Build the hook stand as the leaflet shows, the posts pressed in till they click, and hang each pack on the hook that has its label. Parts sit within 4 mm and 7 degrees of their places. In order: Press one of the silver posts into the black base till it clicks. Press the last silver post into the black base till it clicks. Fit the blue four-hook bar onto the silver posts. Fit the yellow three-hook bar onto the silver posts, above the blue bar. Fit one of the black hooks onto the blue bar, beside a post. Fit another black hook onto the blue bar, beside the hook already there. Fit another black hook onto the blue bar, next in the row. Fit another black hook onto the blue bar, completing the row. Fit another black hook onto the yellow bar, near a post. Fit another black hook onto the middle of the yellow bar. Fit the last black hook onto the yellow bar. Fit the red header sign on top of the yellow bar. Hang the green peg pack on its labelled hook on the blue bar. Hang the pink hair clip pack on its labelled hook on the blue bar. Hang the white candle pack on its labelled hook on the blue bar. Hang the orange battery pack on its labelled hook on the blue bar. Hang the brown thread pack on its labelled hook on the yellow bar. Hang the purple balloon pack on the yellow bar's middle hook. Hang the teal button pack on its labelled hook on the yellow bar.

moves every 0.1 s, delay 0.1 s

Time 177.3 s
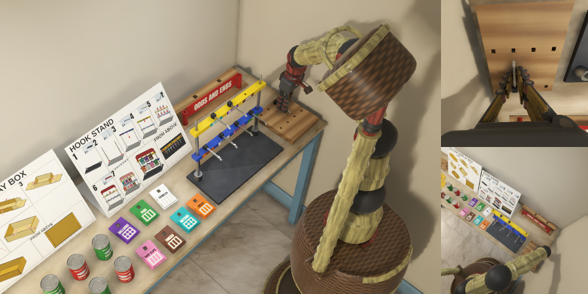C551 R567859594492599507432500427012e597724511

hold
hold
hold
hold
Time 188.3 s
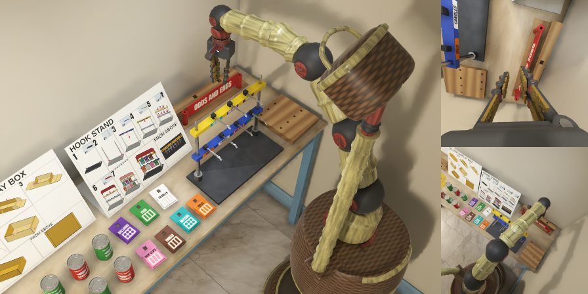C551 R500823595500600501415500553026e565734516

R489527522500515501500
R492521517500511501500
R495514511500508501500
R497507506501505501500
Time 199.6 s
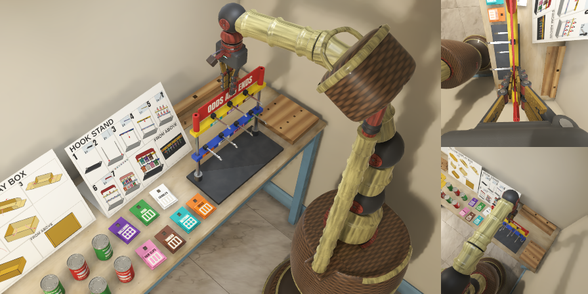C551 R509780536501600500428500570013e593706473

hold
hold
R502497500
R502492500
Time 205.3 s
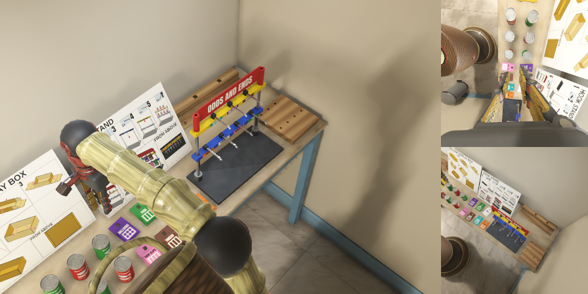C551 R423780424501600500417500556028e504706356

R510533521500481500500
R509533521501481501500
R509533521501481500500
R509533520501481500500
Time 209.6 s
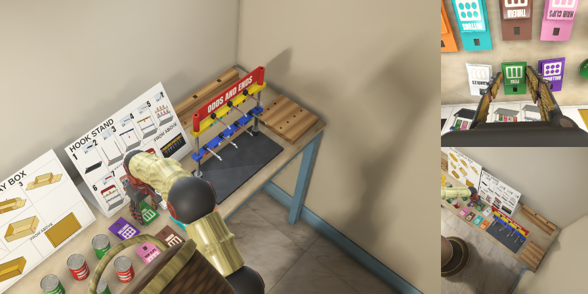C551 R439864470500600500432500427059e486734398

R501498499
R501499499500500500489
hold
hold
R501498500
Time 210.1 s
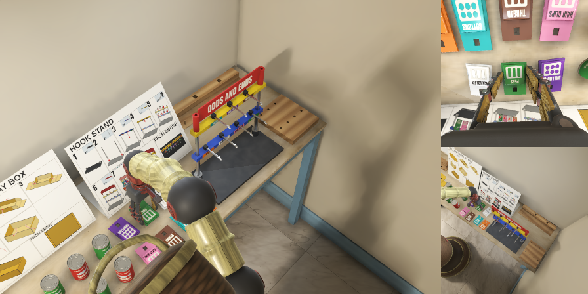C551 R439864470500600500432500427059e486734398

hold
hold
R501497500
R501489500500500500496
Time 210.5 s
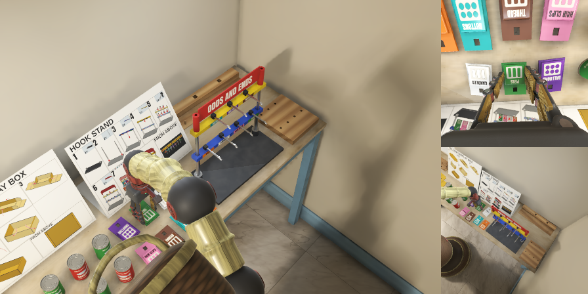C551 R439864470500600500432500427051e486734398

R503479499
R512471499502500502500
R524469498503500504500
R537471497505500506500
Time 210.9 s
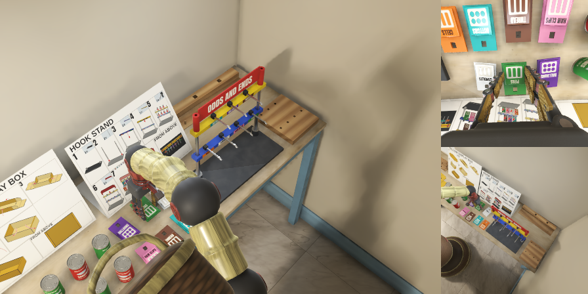C551 R442856470498600502432500427050e489730394

R547474498506500507500
R551478501508500508500
R552482505509500508500
R552488511510501510500
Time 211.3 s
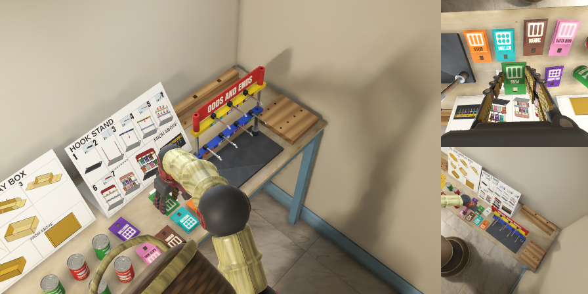C551 R464845470485598514432500427050e508718380

R551494517511501511500
R550499522512500512500
R548503526513500512500
R547505528513500513500
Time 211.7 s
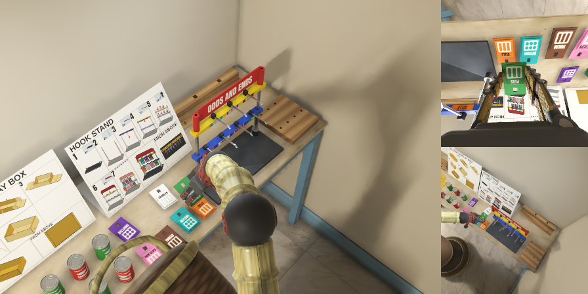C551 R482844477469591528432499427050e517717376

R547505528513500513500
R547505528514500513500
R546505528515501513500
R546505528514501513500
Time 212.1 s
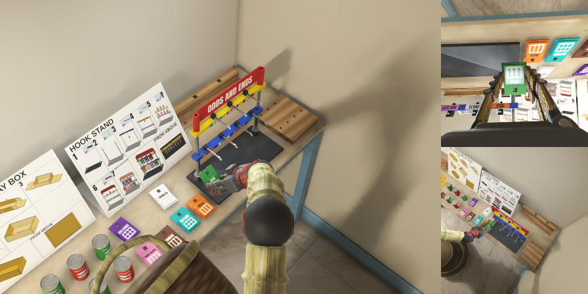C551 R502847490453577544432499427050e527725379

R545504528514500513500
R545504528514500514500
R544504528514501514500
R543501529514501514500
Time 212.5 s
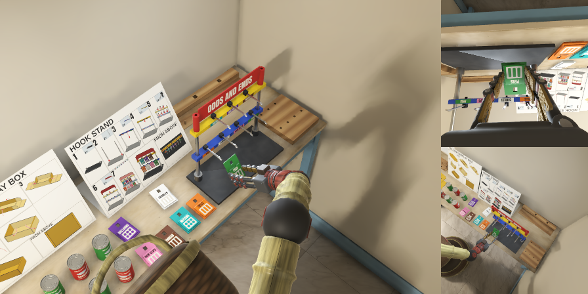C551 R522849502440556557431499427050e539738387

R540498530514501514500
R538495532514500514500
R535492533514500514500
R533488534514501514500
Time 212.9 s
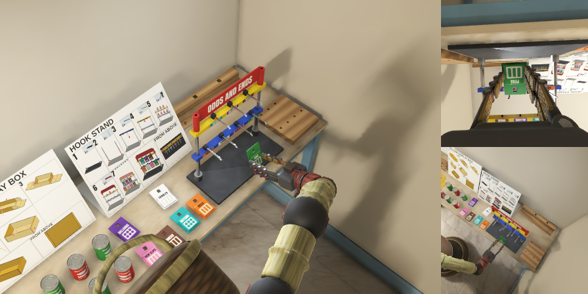C551 R542848518430527566431500428050e556759402

R530487534513501513500
R523487532512500512500
R515489529510500510500
R502492523506501507500
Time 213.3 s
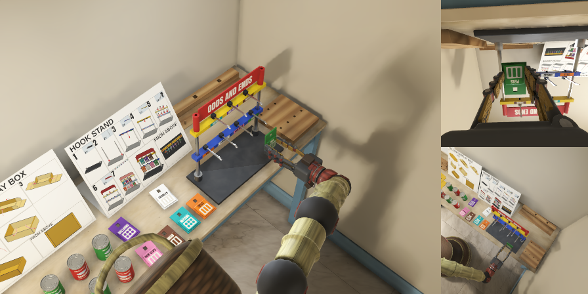C551 R553844532428503569431500428050e565775412

R492494516
R490495507501500501500
hold
R499498499
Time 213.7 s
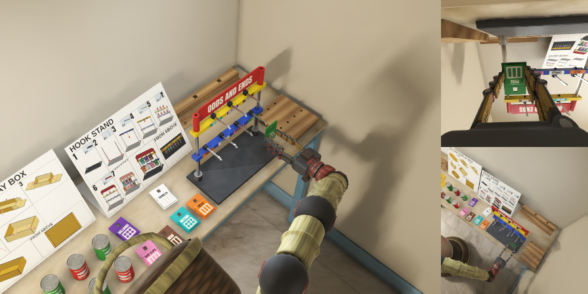C551 R551843537429500570430500429050e564777415

hold
hold
hold
hold
hold
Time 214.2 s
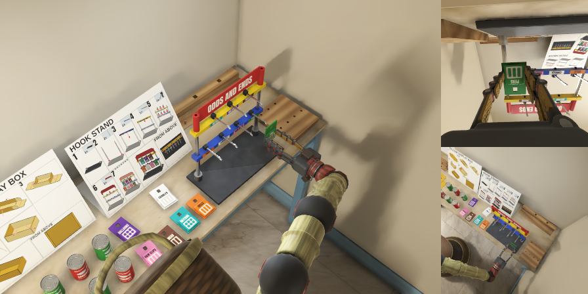C551 R551843537428500570430500428050e564778415

hold
hold
R498497498
hold
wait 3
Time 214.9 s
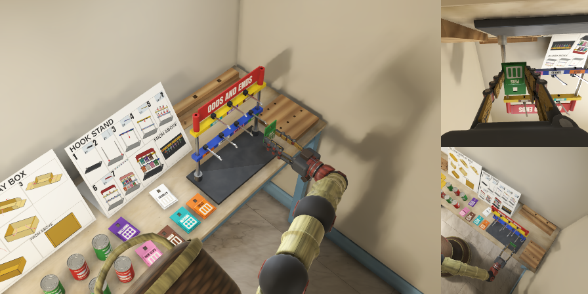C551 R551843537428500570430500428050e564777415

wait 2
R499498499
R497497501
R496497503
R495497503
R495497502
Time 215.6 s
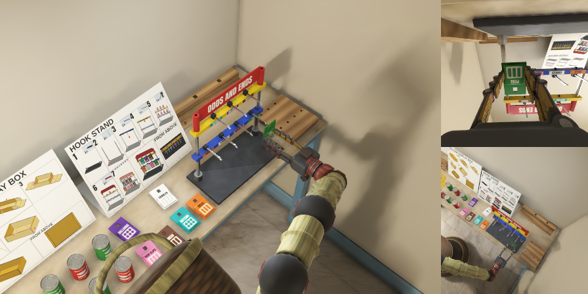C551 R550843538428500570430500428050e563777415

R495497502
R496497503
R496498503
R496497502
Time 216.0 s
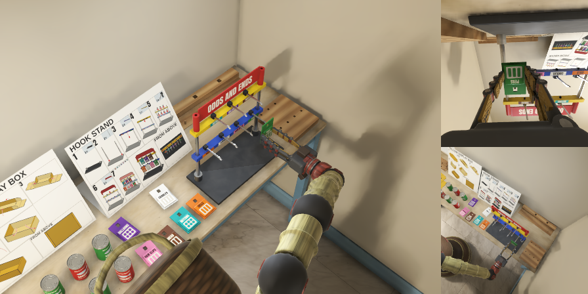C551 R548843540428500570430500428050e562778416

R496497502
R496496502
R496496502
R496497502
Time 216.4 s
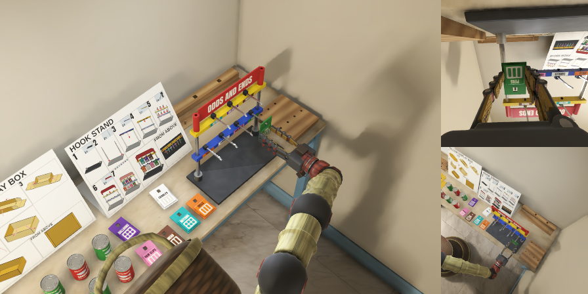C551 R546842541428500570430500428050e561778417

R495498503
R495498503
R496498503
R496498502
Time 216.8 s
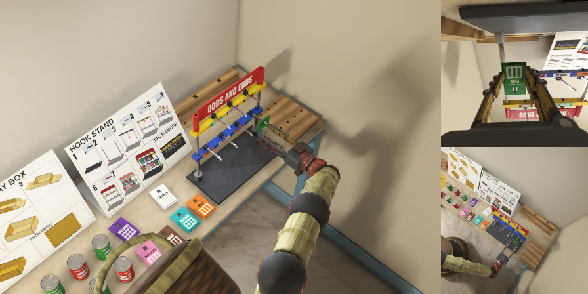C551 R544842543428500570430500428050e560778418

R496498502
R496498503
R496499503
R495499502
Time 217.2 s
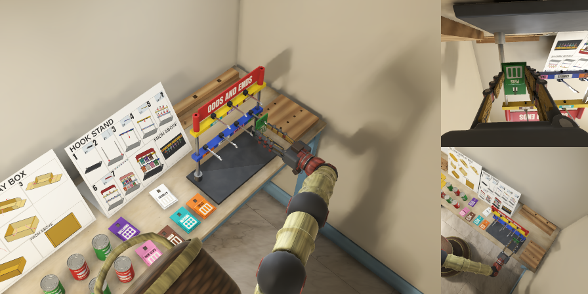C551 R543842544428500570430500428050e560779419

R496499502
R496499502
R497500501
hold
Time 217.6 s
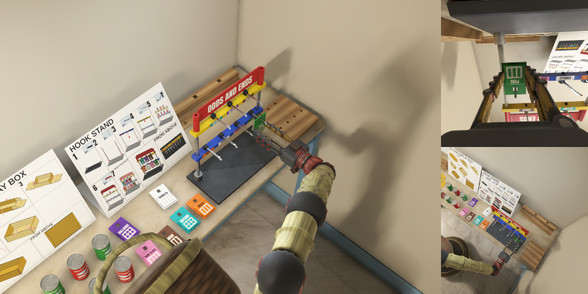C551 R541843546428500570430500428050e559780420

hold
hold
R500498499500500500510
hold
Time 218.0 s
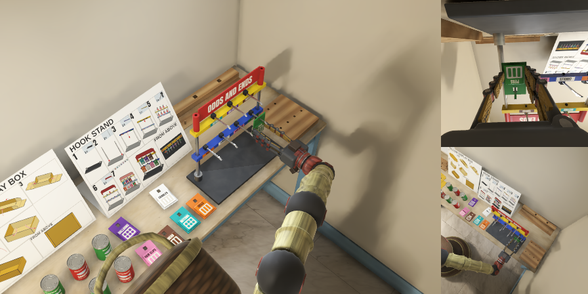C551 R541843546428500570430500428050e559780420

hold
hold
hold
hold
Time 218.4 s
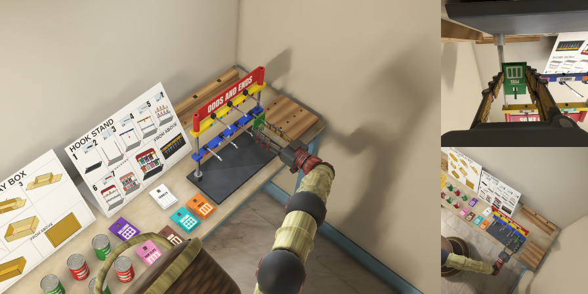C551 R541843546428500570430500428060e559780420

R501497496
R507498490
R514498482
R518497472499500499500
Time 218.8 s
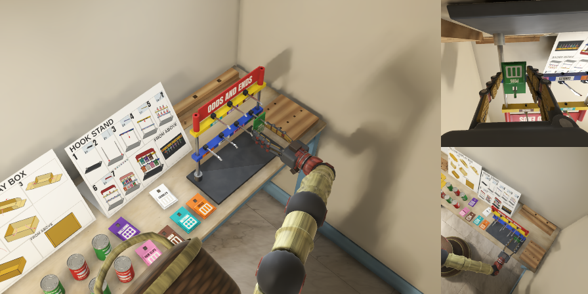C551 R542843545428500570430500428060e559779419

R513493464496500496500
R493490460492500492500
R474487460488500488500
R462487461486500486500
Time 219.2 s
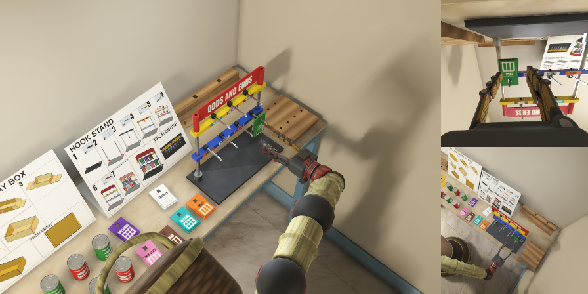C551 R545841529429511570430499429060e557763406

R461487462486499486500
R461490462486499487500
R462492463486499487500
R462494463486500486500
